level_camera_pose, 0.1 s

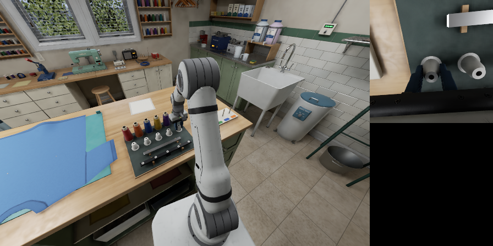R -41 596 598, 0 100 0, -86 0 -51, 30. Base. Camera 1531, 0 68 73, 100 0 0
R490649399500600500414500449030 B500500500

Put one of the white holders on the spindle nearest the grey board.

R490649399500600500414500449026
